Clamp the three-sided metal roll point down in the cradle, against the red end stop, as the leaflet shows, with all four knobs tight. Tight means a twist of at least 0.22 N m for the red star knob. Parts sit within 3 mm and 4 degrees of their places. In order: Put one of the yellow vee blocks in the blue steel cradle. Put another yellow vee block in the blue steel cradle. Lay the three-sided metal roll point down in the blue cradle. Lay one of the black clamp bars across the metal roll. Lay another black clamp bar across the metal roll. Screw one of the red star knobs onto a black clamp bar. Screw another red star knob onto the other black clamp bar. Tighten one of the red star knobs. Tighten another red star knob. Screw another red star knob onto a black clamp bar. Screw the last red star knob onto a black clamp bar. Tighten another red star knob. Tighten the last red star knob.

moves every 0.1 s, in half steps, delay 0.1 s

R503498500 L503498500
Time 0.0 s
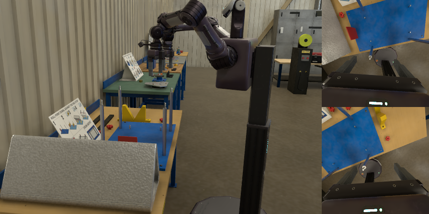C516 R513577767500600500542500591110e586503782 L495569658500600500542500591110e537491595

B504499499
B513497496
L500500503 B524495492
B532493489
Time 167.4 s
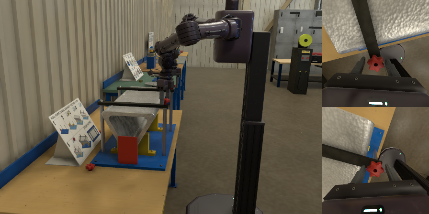C516 R521605744500600501594499535059e553498798 L507605645499600500536500593059e530512579

R501498498500478500460 L503500500500478500460
R503498500
hold
R502500501499500502460
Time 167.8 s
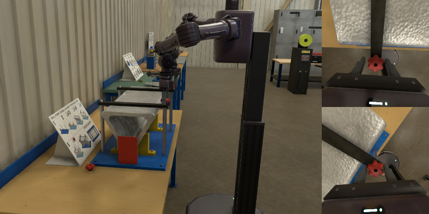C516 R521605744501600501585499553043e553497798 L507605645499600500518500598059e530513579

R502500501499500502490
R502500501499500502490 L503498500500500500460
R502500501499500502490 L501498498500500500490
L501498498500500500490
L501498498500500500490
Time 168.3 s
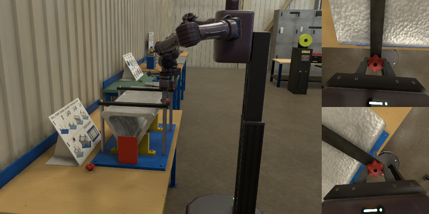C516 R521605744500600500585499553042e553497798 L508605645499600500518500598042e530513579

hold
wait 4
R502500501500548500500 L501498498500548500500e497488500
R502500501500598500500 L501498498500596500500
R502500501502614501500 L501498498500614500500
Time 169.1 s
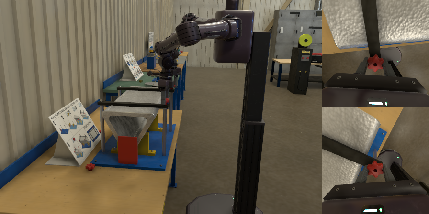C516 R521605744501600500595499530042e553498798 L508605645499600500542500591042e530512579

R502500501502614501500 L501498498500614500500
R502500501500614500500 L501498498500614500500e495484504
R504500501500614500500 L501498498500616500500
R504500501502614501500 L501498498500616500500
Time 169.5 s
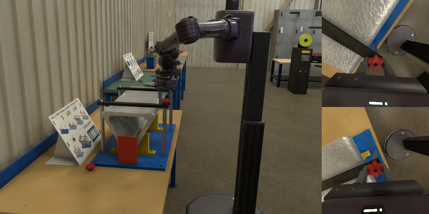C516 R520605744500600500578499437042e555503800 L508605645500600501599500516042e529509579

R504500501500614500500 L500498497500616500500
R506500499500614500500e500514500 L500498497500616500500e492484507
R506500499501614498500 L500498497500614500500
R506500499501614498500 L500498497500616500500
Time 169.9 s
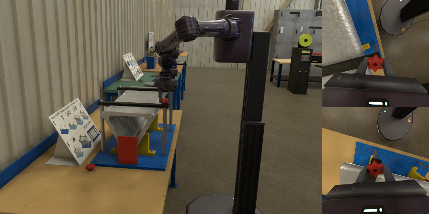C516 R520605744500600499512499401042e556506801 L508605645500600501583500444042e529507580

R507500498501614498500e500514500 L500498497500616500500e493484510
R507500498501614498500 L500498497500614500500
R505500496501612498500 L498498499500614500500
R505500496501614498500e498508499 L498498499500616500500e492482511
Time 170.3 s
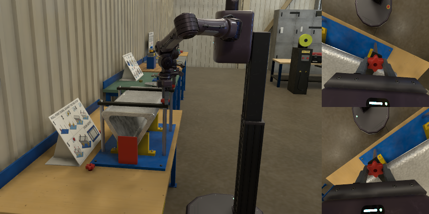C516 R520605744500600500432499427042e557509802 L508605645501600500510500401042e528504581

R505500496500614500500 L498498499500616500500
R504500495498614499500 L498498499500616500500
R504500495498614499500e497510498 L498498499500616500500e492482511
R504500495500614500500e490494493 L498498499500616500500
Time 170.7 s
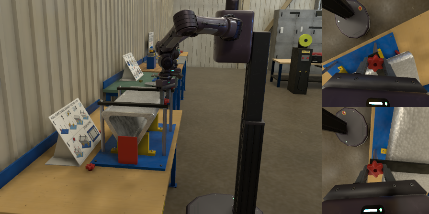C516 R520605744499600500400499505042e558512803 L508605645501600499431500428042e527501583

R502500494498614499500 L498498499500616500500e495494506
R502500494498614499500 L500498500500616500500
R501500496500614500500e497502500 L500498500500616500500
R501500496500614500500e495492496 L500498500500616500500e499506504
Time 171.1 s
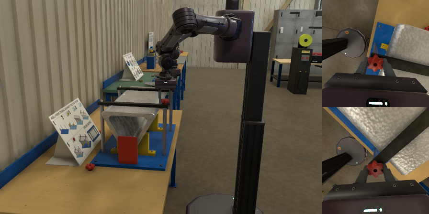C516 R521605744500600501440499580042e558512802 L508606645500600499400500508042e526499584

R501500496500606500517e494494498 L500498500500606500517
R500500497499566502500 L500498500500566500500
hold
hold
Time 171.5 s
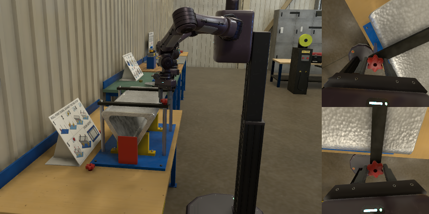C516 R520605744499600500498500600059e557511802 L507605645499600499424500565059e526499584

hold
R504498498
R504498498500500500500
hold
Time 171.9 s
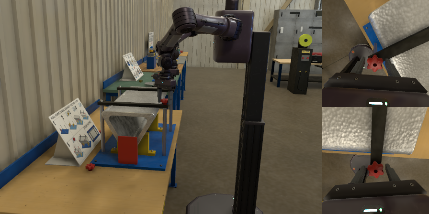C516 R520605744499600500497500600059e557511802 L507605645500600499423500564059e526499584

hold
R503498500500452500500 L503500500500452500500
R503498500500402500500 L503500500500404500500
R503498500500386500500e494488495 L504498498500388500500
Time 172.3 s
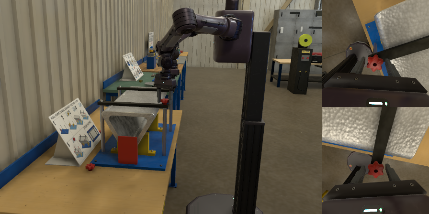C516 R521605744500600500473500596059e557511802 L508606645500600499410500543059e526499584

R503498500500386500500 L503498500500386500500
R503500500500386500500e490484493 L503500500500386500500
R501500498500386500500 L503500500500386500500
R503498500500386500500 L503498500500386500500
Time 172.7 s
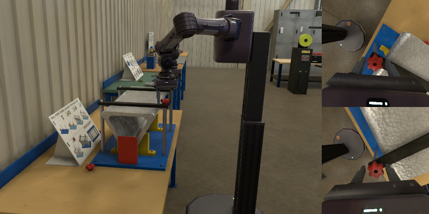C516 R521605744500600500405500531059e556507801 L508605645501600499414501449059e528505582

R503498500500386500500e495488496 L503498500500386500500e501514498
R503498500500386500500 L503500500499386502500
R502498501500386500500e492480494 L502500501500386500500
R502500501500386500500 L503498500500386500500
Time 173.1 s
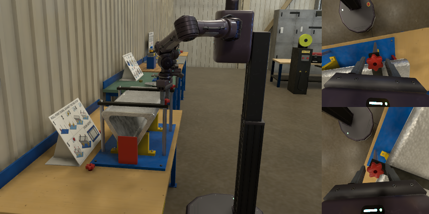C516 R521605743500600500410500456059e555505801 L508606645501600500473500404059e529507581

R501498498499386502500 L503498500500386500500e501506498
R503498500499386502500 L503500500500386500500
R504498501500386500500e491482491 L502498501500386500500
R503498500500386500500 L503498502500386500500
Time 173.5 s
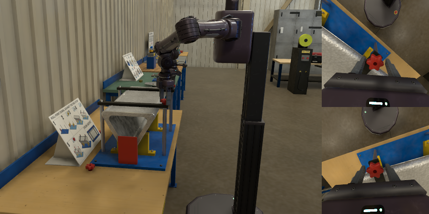C516 R521605744500600500476500403059e555502800 L508606644501600501556500417059e530509579

R501500498500388500500 L502498501500386500500
R502500501500386500500e495498496 L503500500498386499500
R502498501500386500500 L503500500500386500500
R502500501500386500500 L502498501500386500500
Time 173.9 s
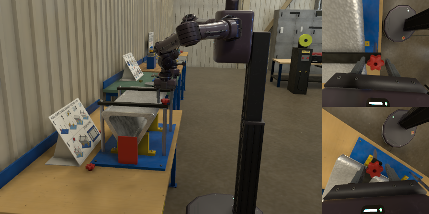C516 R521605743501600500559500419059e553499799 L508605645500600501600500490059e531512578

R503500500499386502500e500506500 L503498500500386500500e496494502
R503498500499386502500 L501500498500386500500e492486507
R503498502500388500500 L503498500500388500500
R502498501500386500500 L503498500500386500500
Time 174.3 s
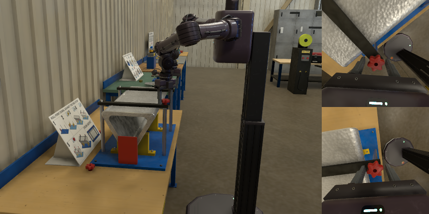C516 R521605744500600500600500493059e553499799 L508605645499600501572500570059e531512578

R501498498500394500460 L503500500500394500460
R503498500500434500460 L501500498500434500460e496504505
R503498500500478500460 L503498500500478500460
hold
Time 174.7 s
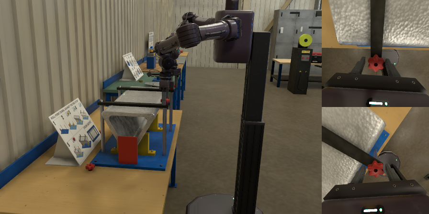C516 R520605744500600500585500552056e552496797 L508606644499600500518500598059e531514578

R503500500500500500460 L503498500500500500500
R503500500500500500490 L503500500500500500460
R503500500500500500490 L501500498500500500490
R503500500500500500490 L501500498500500500490
L501500498500500500490
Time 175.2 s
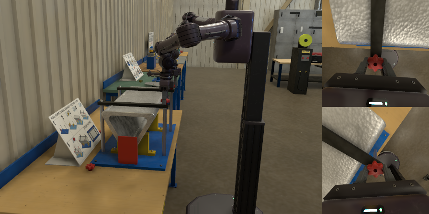C516 R521605744500600500585500552042e552496797 L508605645499600500518500598042e531514578

hold
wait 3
R503500500500544500500 L501500498500548500500
R503500500500588500500 L501500498500596500500
R503500500500602500500 L501500498500610500500e495484504
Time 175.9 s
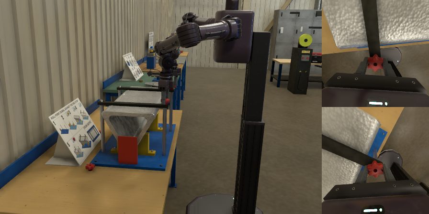C516 R521605744500600500595500531042e553497798 L508605645499600501541500591042e531514578

R503500500500604500500 L501500498500612500500
R503500500500604500500 L501500498500614500500
R503500500500604500500 L501500498500612500500
R506500499500606500500e500512500 L501500498500612500500
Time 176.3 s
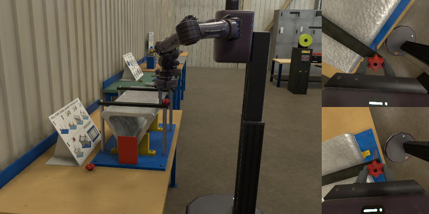C516 R520605744500600500589500455042e554501799 L508605645500600501596500529042e530511579

R506500499500604500500 L501500498500614500500e492486507
R506500499500604500500 L501500498500614500500
R506500499500604500500 L501500498500612500500
R507500498500604500500 L500500497500612500500e491486509
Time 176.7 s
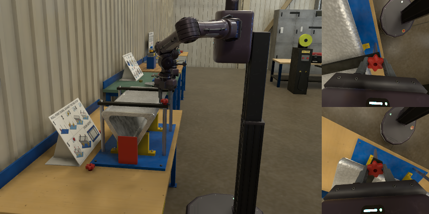C516 R520605744500600500531500405042e555504800 L508605645501600501585500447042e530509579

R507500498500604500500 L500500497500614500500
R505500496500604500500 L500500497500614500500
R505500496500604500500e502510501 L500500497500614500500e491482513
R505500496500604500500 L500500497500612500500
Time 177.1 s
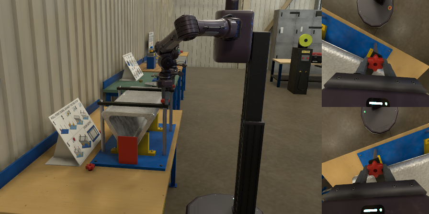C516 R520605744500600500454500411042e556507801 L508606645501600500516500401042e529506580

R505500496500604500500 L500500497500614500500
R505500496500604500500 L498500499500614500500
R504500495500604500500e498510499 L500500500500612500500
R504500495500604500500 L500500500500612500500e492484511
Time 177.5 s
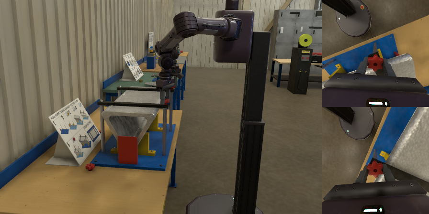C516 R520605744500600500404500471042e557510802 L508606645501600499436500423042e527503582

R504500495500600500500 L500500500500608500500
R504500495500578500500 L500500500500584500500
R504500495500554500500 L500500500500556500500e494488508
R502500494500544500500 L500500500500544500500
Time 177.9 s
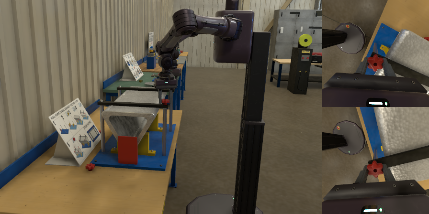C516 R521605744500600500406500534042e558511802 L508606645500600499402500482042e527500583

R502500494500542500500 L500500500500544500500
R502500494500542500500 L500500500500544500500e498508503
R502500494500540500500 L500500500500540500500
R502500494500526500500e494498495 L501500498500526500500
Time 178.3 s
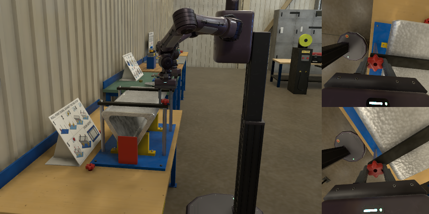C516 R521605744500600500423500563042e558513803 L508606645500600499401500516042e527500584

Le496504505
R501500496500510500500
hold
R502498497500500500500
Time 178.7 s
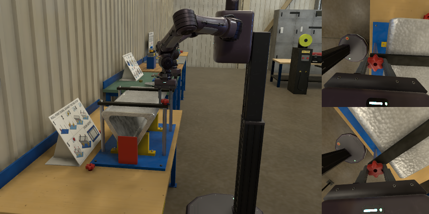C516 R521605744500600500423500564042e558512802 L508606645500600499401500516042e527500583

hold
hold
hold
R501498498
hold
hold
hold
R501498498500500500524 L501500498500510500524
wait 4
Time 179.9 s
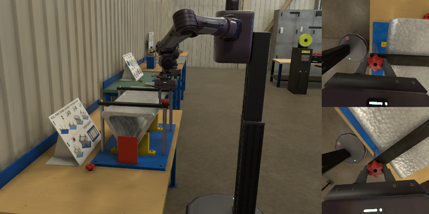C516 R521605744500600500423500564047e558512802 L508606645500600499401500517042e527500583

hold
hold
R504496501500504500500 L503492502
R504490498500508500500e494492495 L502484501
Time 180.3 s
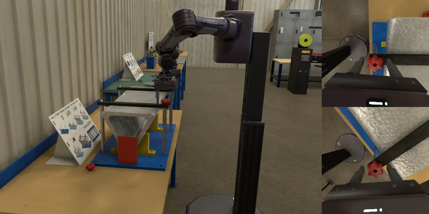C516 R520605744500600500423500564066e558512802 L508606644500600499402500520066e527500583

R502478497499506502500e497476500 L503468500
R502468497498502503500e500468503 L504452498500498500500
R502458497494498505500 L506438499500496500500
R501446496489496509500e533468519 L506428499500494500500
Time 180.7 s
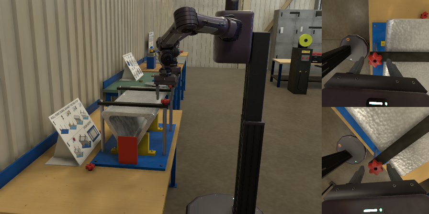C516 R520601744499600499426500567066e558508803 L508599645500600499402500520066e528497582

R502444497486494512500e544470525 L507438500
R502446497483494513500 L506454502499496502500
R502454497485494511500 L504474501
R503464500490496507500
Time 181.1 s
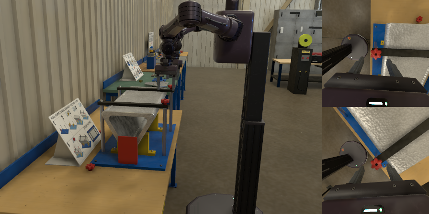C516 R520589743491599489423500564066e568503808 L509586645499600499401499517066e531492580

R503480500495498504500 L501498498
R501492498
hold
hold
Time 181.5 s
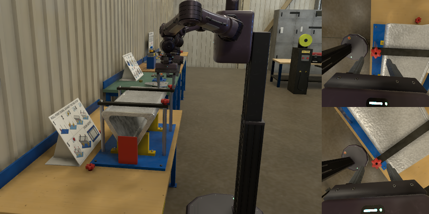C516 R521584743488598483422501562066e574502811 L509585645499600499401499516066e531492580

hold
hold
B502501500
B506503500
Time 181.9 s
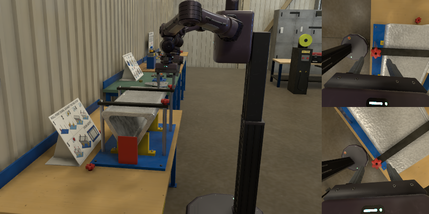C516 R521584743488598483422501562066e574502811 L509585645499600499401499516066e531492580

B512506500
B519510500
B525513500
B530516500
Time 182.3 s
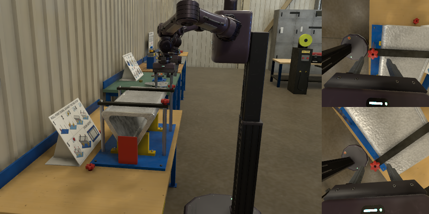C516 R516584741487598483422501562066e568502809 L504585643499600498401499516066e526492578

B534518501
B538520501
B542522500
B545524500
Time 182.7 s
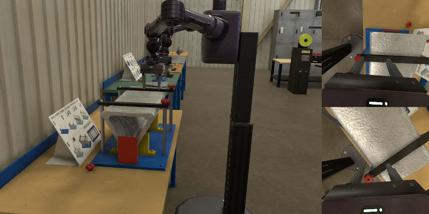C516 R499584735488598483422501562066e553502803 L488585637499600499401499516066e510492572

L501500498 B547525500
B549526501
B550526501
B550526500
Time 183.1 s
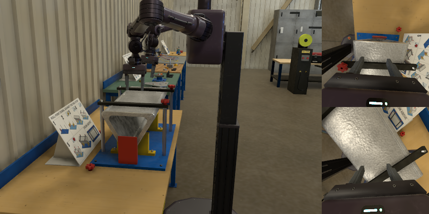C516 R478584727488598483422501562066e531502795 L466585629499600499401499516066e489492564

B549525500
B547525500
L504498501500500500500 B545524500
B542522500
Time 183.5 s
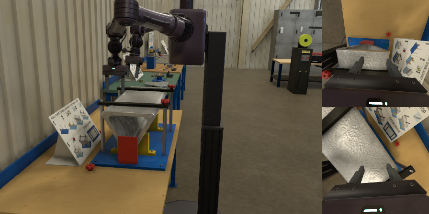C516 R452584717488598483422501562066e502502784 L440585619499600499401499516066e460492553

B538519501
B534517501
B530515500
B524513500
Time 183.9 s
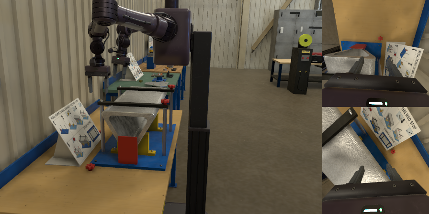C516 R436584711488598484421501562066e489502779 L424585613500600499401500516066e448492548

B518510500
B512507500
B506503500
hold
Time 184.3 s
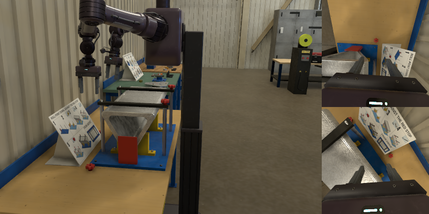C516 R427584707488598484421501562066e480502776 L415585609500600499401500516066e439492545

hold
hold
hold
hold
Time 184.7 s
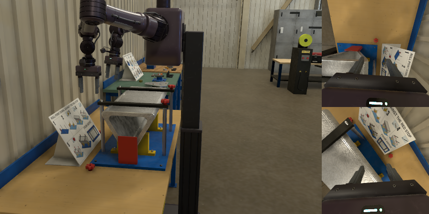C516 R427584708488598483421501562066e480502776 L416585610499600499401499516066e438492545

hold
hold
hold
hold
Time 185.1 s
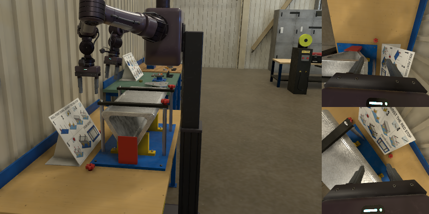C516 R427584707488598483421501562066e480502776 L415585609500600499401500516066e438492545

R503502500 L503500500
R497514500 L504512498
R493530502 L505528496498498499500
R484554508503498500500 L508552493498498496500
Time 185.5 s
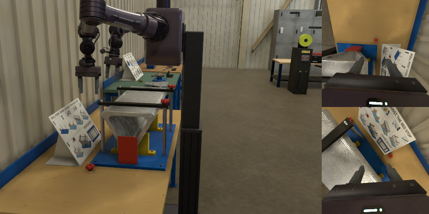C516 R427586708488598483421501562066e479503776 L415586609499600499401500516066e438492545

R473574517503496500500 L507572490496496495500
R461578533503498500500 L509590484496496495500
R455574551 L507602483498494493500
R449566567500500500500e486516492 L504606481499494494500
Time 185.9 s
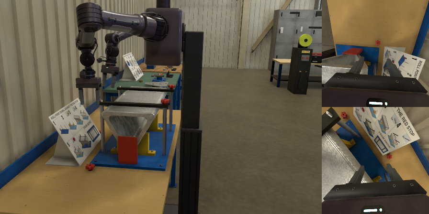C516 R420601712489598485420500561066e475508774 L417602607503600496401504513066e434499547

R446558577498502499500e481510491 L499606482501494496500e492562511
R447558575498504499500 L491606481505494496500
R453568565497504500500 L487606481507494498500
R461584546 L483604483508494499500
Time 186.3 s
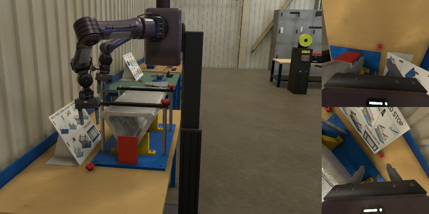C516 R408615728490598484421502562066e472511772 L416626603508600497401509508066e432512550

R470596530499502502500 L481604489509494501500e500564517
R480604510 L484604498508496506500e503574522
R489610495500502503500 L492602507503498510500
R497610483 L502588514499502512500
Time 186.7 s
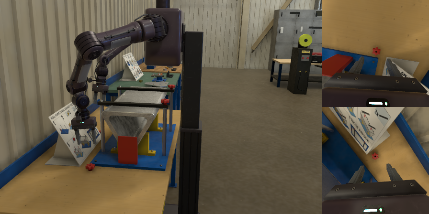C516 R401636735490598483422503563066e464521766 L412650601508600503400508505066e432526554

R502610477502500504500e470568446 L511574518497504510500
R502596477e471562444 L513552517497502508500
R501578478500500503500e479558447 L510532510498502506500
R501554486500500503500e488544459 L506514505
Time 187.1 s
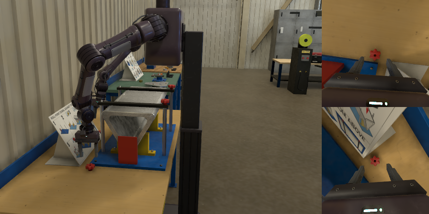C516 R400660732488598484422501563066e457535756 L413667604502600501400502506066e432538562

R501530491 L504502501499500502500
R501512496
hold
R502498501
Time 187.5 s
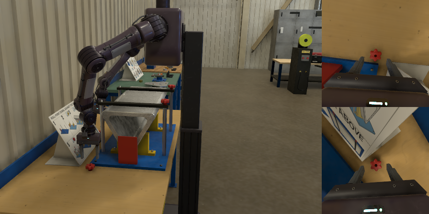C516 R399668730487598484422500563066e456542750 L414669605500600500400500507066e432539563

hold
hold
hold
R503508500 L500508500
R502520501 L500520500
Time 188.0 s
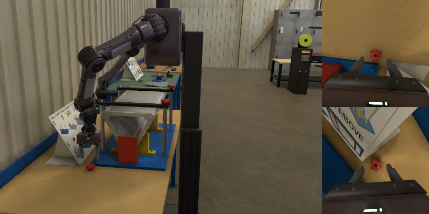C516 R399669730487598484422500563066e456542750 L413669605500600500400500507066e432539563

R502534501 L502534501
R503542500 L500544500
R503544500 L501546498
R503540500 L500540500
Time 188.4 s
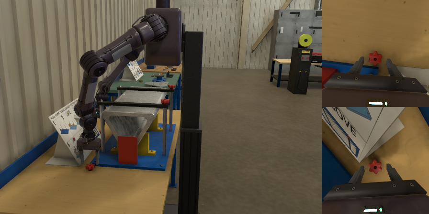C516 R399677730487598484422500563066e456548744 L413677605500600500400500507066e433544567

R503528500 L501528498
R503516500 L503518500
R503506500 L503508500
hold
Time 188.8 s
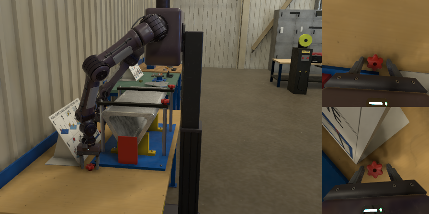C516 R399683730487598484422500563066e456555735 L413683605500600500400500507066e434549572

hold
R503496500500498500460 L500498500502500501460
R503496500500498500460 L500498500502500501460
R503496500502500501460 L503498500500500500460
hold
